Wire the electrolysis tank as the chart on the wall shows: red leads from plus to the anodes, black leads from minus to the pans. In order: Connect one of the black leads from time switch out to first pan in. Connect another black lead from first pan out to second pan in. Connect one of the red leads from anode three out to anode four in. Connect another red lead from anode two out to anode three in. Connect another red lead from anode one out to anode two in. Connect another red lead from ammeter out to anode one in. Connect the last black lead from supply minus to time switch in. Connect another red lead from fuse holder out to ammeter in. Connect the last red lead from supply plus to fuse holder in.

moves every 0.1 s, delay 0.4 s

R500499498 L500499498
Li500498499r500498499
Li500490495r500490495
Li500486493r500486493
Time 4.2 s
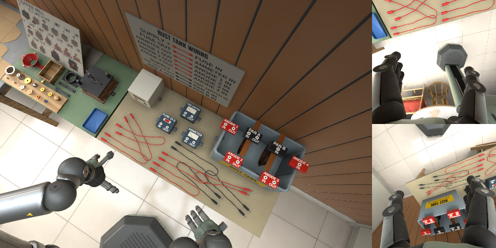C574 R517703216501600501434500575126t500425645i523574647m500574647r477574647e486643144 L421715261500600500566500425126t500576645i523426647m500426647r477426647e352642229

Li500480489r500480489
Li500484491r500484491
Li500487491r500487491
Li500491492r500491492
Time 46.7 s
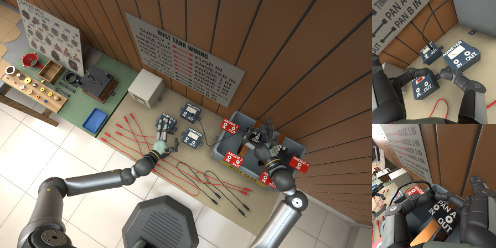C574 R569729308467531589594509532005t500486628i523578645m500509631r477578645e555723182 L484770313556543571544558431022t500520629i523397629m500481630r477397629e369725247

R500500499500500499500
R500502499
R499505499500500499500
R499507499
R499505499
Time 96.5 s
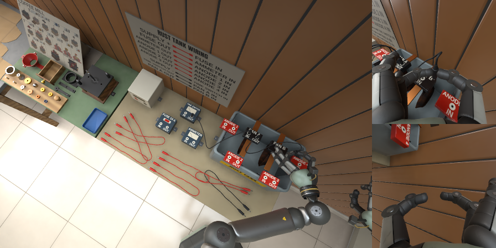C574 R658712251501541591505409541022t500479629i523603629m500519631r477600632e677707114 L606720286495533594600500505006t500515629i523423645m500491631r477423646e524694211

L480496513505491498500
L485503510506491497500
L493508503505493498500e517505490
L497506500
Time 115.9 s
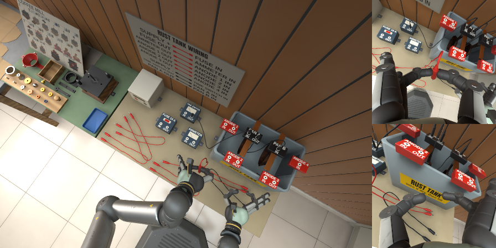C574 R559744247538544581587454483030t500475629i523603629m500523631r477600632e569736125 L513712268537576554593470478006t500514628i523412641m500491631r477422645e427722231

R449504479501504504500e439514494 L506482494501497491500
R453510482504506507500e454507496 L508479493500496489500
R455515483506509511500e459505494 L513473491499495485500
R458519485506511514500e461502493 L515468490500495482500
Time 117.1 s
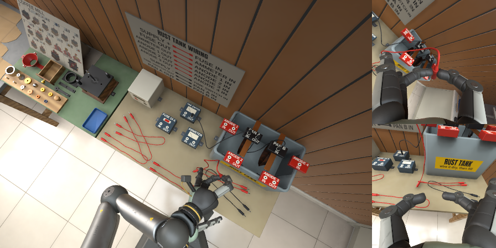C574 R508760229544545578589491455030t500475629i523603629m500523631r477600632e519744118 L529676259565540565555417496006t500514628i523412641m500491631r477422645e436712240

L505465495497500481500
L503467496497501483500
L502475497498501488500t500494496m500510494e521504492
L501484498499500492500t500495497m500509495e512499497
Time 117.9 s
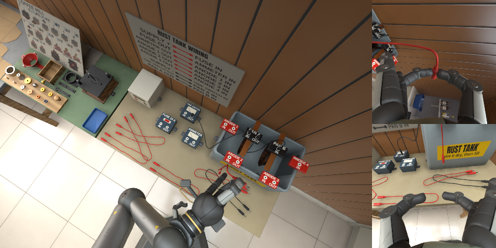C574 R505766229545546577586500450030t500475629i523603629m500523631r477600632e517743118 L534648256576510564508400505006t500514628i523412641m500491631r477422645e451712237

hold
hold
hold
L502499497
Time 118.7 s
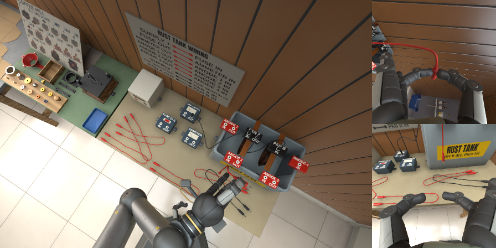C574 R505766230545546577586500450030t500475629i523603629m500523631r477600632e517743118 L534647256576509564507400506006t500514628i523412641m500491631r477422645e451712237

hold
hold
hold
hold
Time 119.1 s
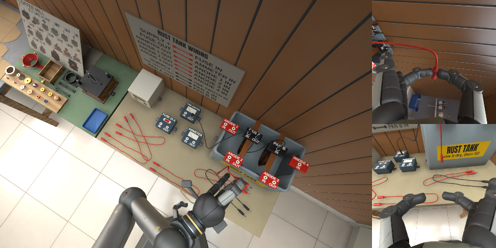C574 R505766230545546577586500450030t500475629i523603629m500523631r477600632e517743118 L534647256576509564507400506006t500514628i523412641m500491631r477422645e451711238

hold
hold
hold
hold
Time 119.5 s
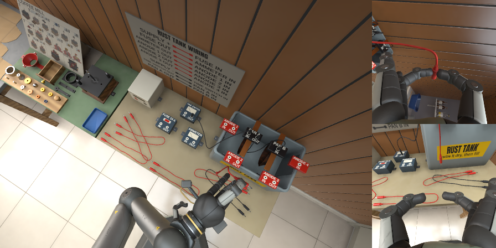C574 R505766230545546577586500450030t500475629i523603629m500523631r477600632e517743118 L534647256576509564507400506006t500514628i523412641m500491631r477422645e451711237

hold
hold
hold
hold
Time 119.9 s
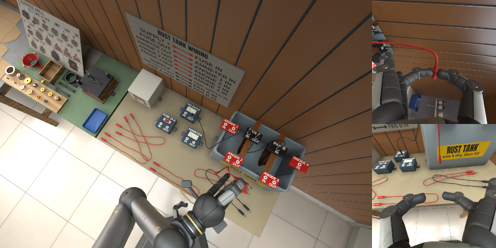C574 R505766230545546577586500450030t500475629i523603629m500523631r477600632e517743118 L534647256576509564507400506006t500514628i523412641m500491631r477422645e451711237

hold
hold
hold
hold
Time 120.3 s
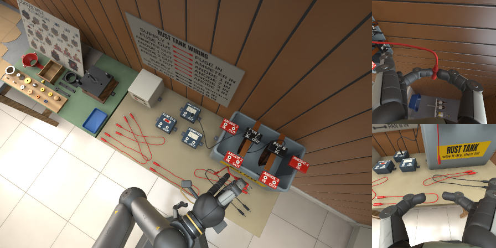C574 R505766230545546577586500450030t500475629i523603629m500523631r477600632e517743118 L534647256576509564507400506006t500514628i523412641m500491631r477422645e451711237

hold
hold
hold
hold
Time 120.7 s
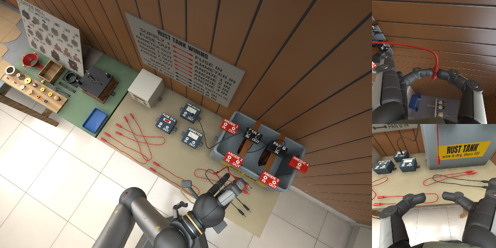C574 R505766230545546577586500450030t500475629i523603629m500523631r477600632e517743118 L534647256576509564507400506006t500514628i523412641m500491631r477422645e451711237

hold
hold
hold
hold
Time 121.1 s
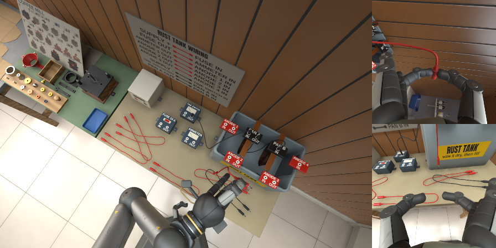C574 R505766230545546577586500450030t500475629i523603629m500523631r477600632e517743118 L534647256576509564507400506006t500514628i523412641m500491631r477422645e451711237

hold
hold
hold
hold
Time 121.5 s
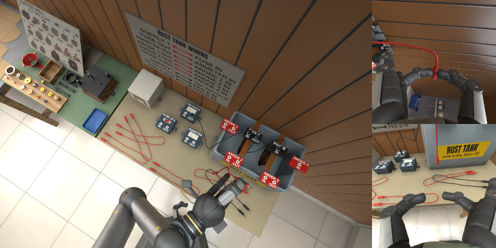C574 R505766230545546577586500450030t500475629i523603629m500523631r477600632e517743118 L534647256576509564507400506006t500514628i523412641m500491631r477422645e451711237

hold
hold
hold
hold
hold
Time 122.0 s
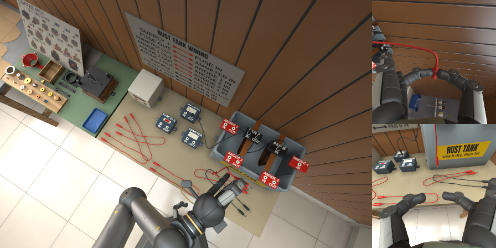C574 R505766230545546577586500450030t500475629i523603629m500523631r477600632e517743118 L534647256576509564507400506006t500514628i523412641m500491631r477422645e451711237

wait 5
R511504514
R522508529500500499500
R527510535
R527511534500499499500
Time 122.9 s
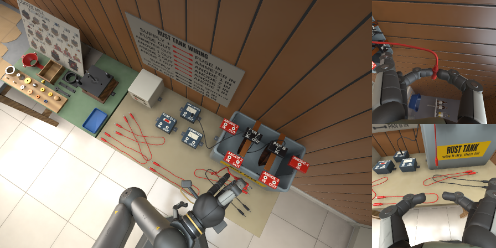C574 R505766230545546577586500450030t500475629i523603629m500523631r477600632e517743118 L534647256576509564507400506006t500514628i523412641m500491631r477422645e451711237

R526511534e516498522
R526510534e520497526
R526510534501500499500e519495527
R525509531e518494525
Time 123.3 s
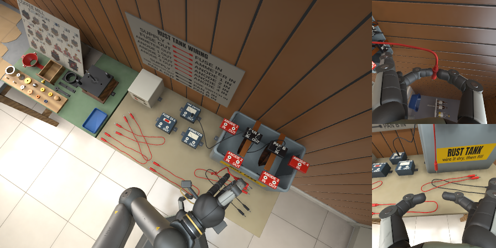C574 R514770242545545577586499449030t500475629i523603629m500523631r477600632e521743126 L534647256576509564507400506006t500514628i523412641m500491631r477422645e451711237

R515505519e512496516
R505501505e505499505
hold
hold
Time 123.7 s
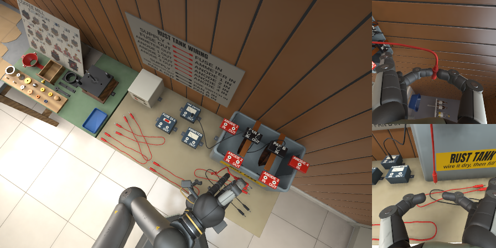C574 R525775257546544577586498450030t500475629i523603629m500523631r477600632e529741138 L534647256576509564507400506006t500514628i523412641m500491631r477422645e451711238

R500499499
hold
hold
R500499500
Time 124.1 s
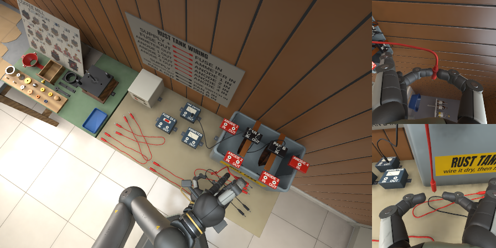C574 R528776260546544577586498450030t500475629i523603629m500523631r477600632e530741139 L534647256576509564507400506006t500514628i523412641m500491631r477422645e451711238

hold
hold
Lt500494496m500508496
hold
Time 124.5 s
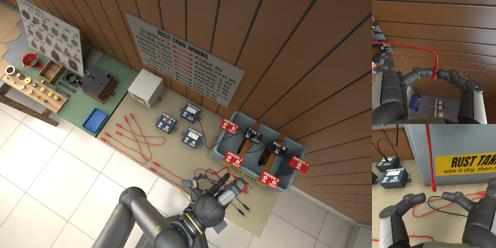C574 R528776260546544577586498450030t500475629i523603629m500523631r477600632e530741139 L534647256576509564507400506006t500514628i523412641m500491631r477422645e451711238

hold
hold
hold
hold
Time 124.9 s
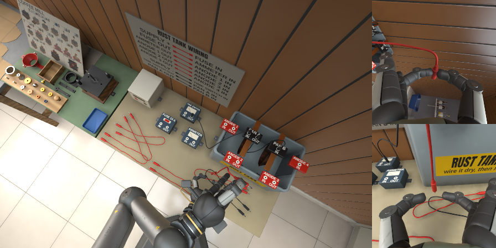C574 R528776261546544577586498450030t500475629i523603629m500523631r477600632e530741139 L534647256576509564507400506006t500514628i523412641m500491632r477422645e451711238

hold
R508501510498500500500t500503501m500498500r500503497e510495514
R515502520497500499500t500506501m500495500e518491525
R513500516498500499500t500506500m500495500e514493519
Rm500495500r500503497
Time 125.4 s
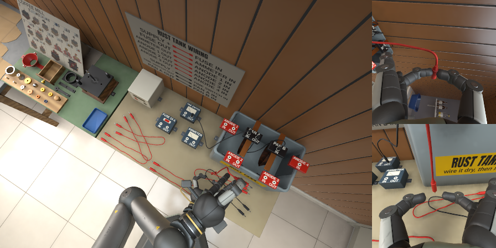C574 R528776261546544577586498450030t500475629i523603629m500523631r477600632e530741139 L534647256576509564507400506006t500514627i523412641m500490632r477422645e451711238

Rt500503500m500495500
R499498498t500502500m500495500
Rt500503500m500495500
Rt500503500m500495500
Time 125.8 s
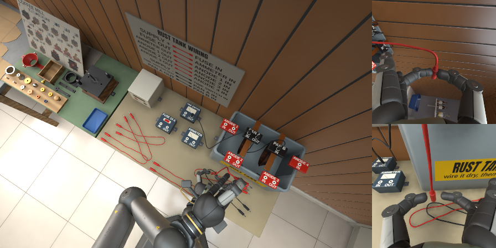C574 R532777267547546576586496450021t500480629i523603629m500519631r477599632e535738146 L534647256576509564507400506006t500514627i523412641m500490632r477422645e451711238

Rt500504500m500495500
Rt500504500m500495500
Rt500504499m500494499
Rt500502498i500499501m500495497r500503497
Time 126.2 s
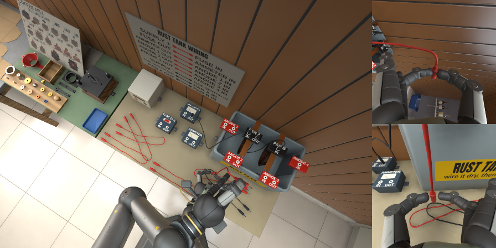C574 R532776266546546576586496450014t500482629i523603629m500514631r477599632e535738146 L534647256576509564507400505006t500514627i523412641m500490632r477422645e451711238

Rt500506495i500495505m500489492r500501499
Rt500510492i500494505m500482487r500498502
Rt500511492i500494505m500482487r500495504
Rt500512493i500494505m500481488r500494504
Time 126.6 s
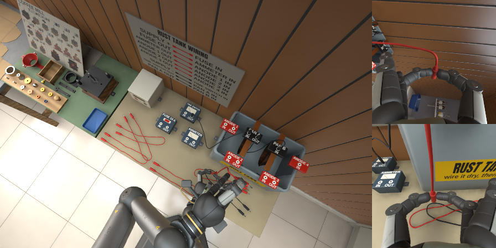C574 R532776267546546576586496450008t500485630i523603629m500510632r477599632e535738146 L534647256576509564507400506006t500514627i523412641m500490632r477422645e451711238

Ri500494505r500494504
Ri500493505r500495503
Rr500493504
hold
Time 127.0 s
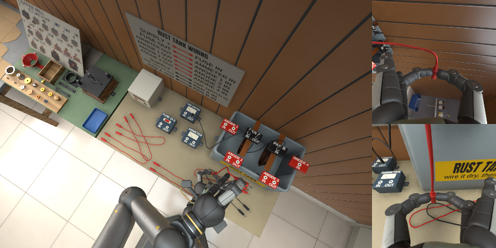C574 R532776267546546576586496450006t500486628i523597634m500509630r477595636e535738146 L534647256576509564507400506006t500514627i523412641m500490632r477422645e451711238

Ri500496503r500493504
Ri500495503r500494503
R500499498
Ri500499500r500496502
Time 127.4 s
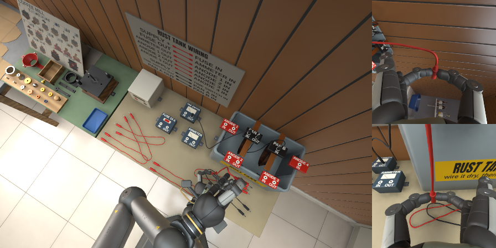C574 R532776267546546576586496450005t500486628i523590639m500509630r477588640e535738146 L534647256576509564507400506006t500514627i523412641m500490632r477422645e451711238

Ri500499500m500481487r500496502
Ri500498501
Ri500496502
hold
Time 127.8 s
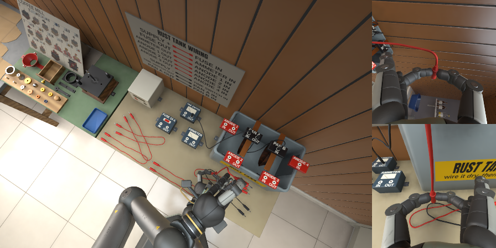C574 R532776266546546576586496450005t500486628i523585642m500509630r477580644e535738146 L534647256576509564507400506006t500514627i523412641m500490632r477422645e451711238

hold
Ri500497501
hold
hold
Ri500498501
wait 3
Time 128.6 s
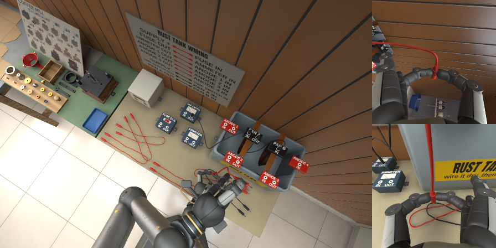C574 R532776266546546576586496450005t500486628i523578645m500509630r477578645e535738146 L534647256576509564507400506006t500514627i523412641m500490632r477422645e451711238

hold
R498491494500497500500 L500495498502500502500
R495481489499493500500 L500491498505500505500
R493472483499489501500 L500486497507501508500
R491466480500486501500e533504477 L500483496509502510500
R490462478501484501500e536501477 L501481496510502511500
R490462479501484501500e534499478 L501481497510502512500
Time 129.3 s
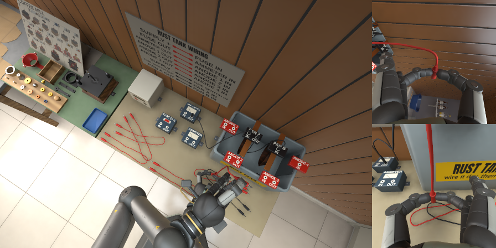C574 R531773264543547578589495454005t500486628i523578645m500509630r477578645e538739143 L534645256576509564510401502006t500514627i523412641m500490632r477422645e451709240

R489462479501484500500e531498479 L500481499510502512500
R489463480501485500500e529497480 L500482499510502511500t500495497m500509495
R491470483501488500500 L500485498508501508500
R494478488501491500500 L499490498505501506500
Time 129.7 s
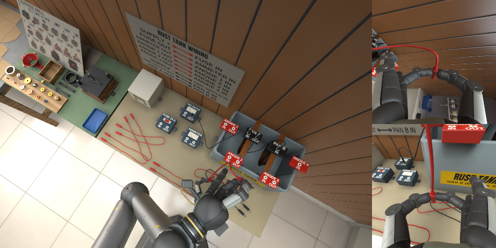C574 R526757256524547585597497474005t500486628i523578645m500509630r477578645e552740133 L534638256576513564526404489006t500514627i523412641m500490632r477422645e455702243

R496487494 L498494499503501503500
hold
hold
hold
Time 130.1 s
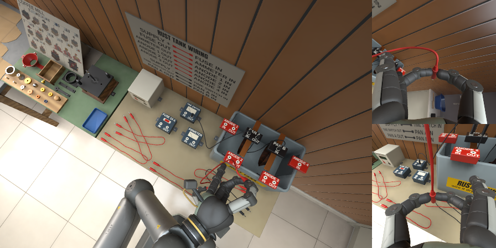C574 R523745249508546588600497492005t500486628i523578645m500509630r477578645e561739126 L534632256576516564538410477006t500514628i523412641m500490632r477422645e460696245

L500499498
hold
R499499498500499501500e509496502
Re522489510
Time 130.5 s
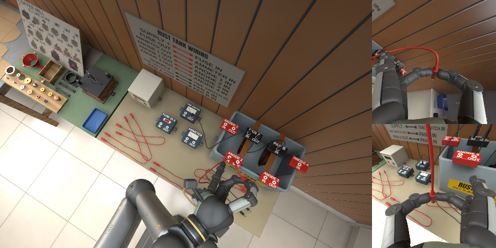C574 R522744249507546589600497493005t500486628i523578645m500509630r477578645e562739126 L534632256576516563538411476006t500514628i523412641m500490632r477422645e460696244

R499500499e530483518
Re530481521
Re529479521
Re527477521
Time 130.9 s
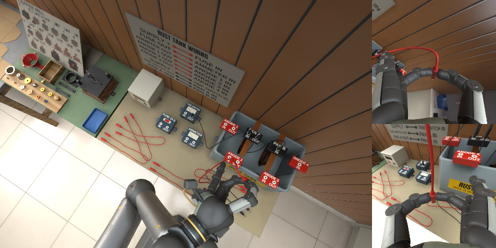C574 R522744249506546589600498494005t500486628i523578645m500509630r477578645e566737128 L534632256576515563538411476006t500514628i523412641m500490632r477422645e460696244

R499500498e525476521
Re523475521
Re520475521
Re519473521
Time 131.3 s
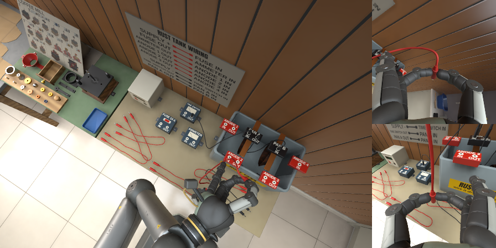C574 R522744249507545589600498494005t500486628i523578645m500509630r477578645e578728137 L534632256576516563538411476006t500514628i523412641m500490632r477422645e460696244

Re516473521
R498500498e514473520
R498500498e510480514
Re505492504
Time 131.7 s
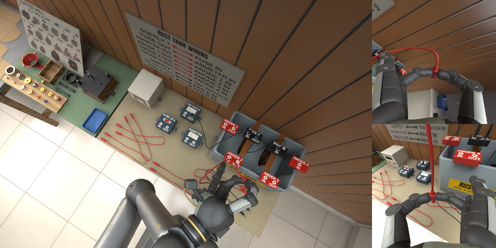C574 R522744249507545589600498494005t500486628i523578645m500509630r477578645e587717147 L534632256576516563538411476006t500514628i523412641m500490632r477422645e460696244

R499499498
hold
hold
R507493501 L508506497502500502500
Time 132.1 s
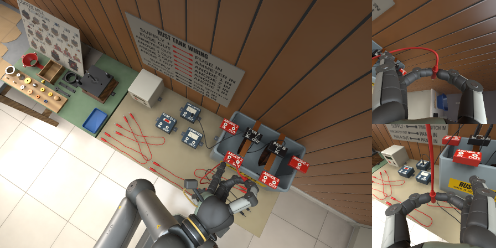C574 R522744249507545589600498494005t500486628i523578645m500509630r477578645e591708153 L534632256576516563538411476006t500514628i523412641m500490632r477422645e460696244

R517487504 L518515495504501505500
R529480507 L530524493507502508500
R537476508500499500500 L539530492509502509500
R543475509 L543534491509503510500
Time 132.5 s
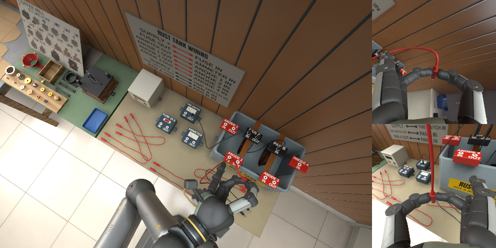C574 R523743250507545589600498494005t500486628i523578645m500509630r477578645e592708152 L536633256576516563539411475006t500514628i523412641m500490632r477422645e460697244

R544477509500498500500e511502469 L539532491509503510500t500494496m500511493
R544478510500497500500e504509470 L531526492507503508500t500493496m500513492
R544481510500496500500e501509476 L521518494505502505500t500492495m500515490
R545482511500495500500e506497485 L511510496503501503500m500514491
